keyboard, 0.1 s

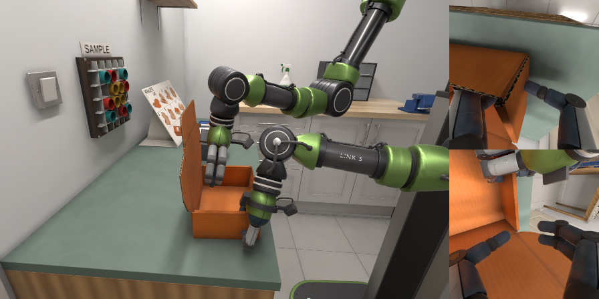R -20 286 475, -11 80 -59, 8 -58 -81, 40, tips 0 -29 129, 12 28 131, -12 28 131. L 57 401 452, -24 93 26, -8 25 -97, 4, tips 0 7 128, 12 -15 128, -12 -14 130. Base. Camera 1240, 1 38 93, 100 -3 0

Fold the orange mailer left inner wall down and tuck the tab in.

R> d1 f3 s16 k4 q1 L> x4
